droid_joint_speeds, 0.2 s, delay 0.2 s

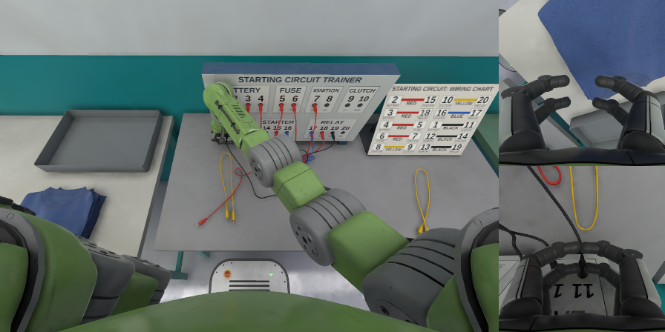R joints -29 46 23 17 28 -99 -30, 619 97 905, 9 0 -100, 0 100 0, 0, tips 18 -8 132, 18 6 129, -18 11 132, -18 -11 131. L joints 71 2 73 33 132 138 -59, 250 643 977, 7 -4 -100, 45 89 0, 33, tips 19 25 131, 18 -24 131, -18 -24 131, -18 24 131. Torso joints 763. Base. Head 0 60. Camera 95 3 1593, 50 0 -87, 0 -100 0

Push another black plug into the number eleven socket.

[-0.02, -0.18, 0.19, 0.05, 0.03, -0.08, 0.05, 1.00, 0.000, 0.000, 0.000, 0.000, 0.000, 0.000, 0.000, 0.000, 0.000, 0.000, 0.000, 0.000, 0.00, 0.00, 0.01, 0.00, 0.00, 0.00, 0.00, 0.74, 0.000, 0.000, 0.000, 0.000, 0.000, 0.000, 0.000, 0.000, 0.000, 0.000, 0.000, 0.000, 0.000, 0.000, 0.000, 0.00, 0.00, 0.00]
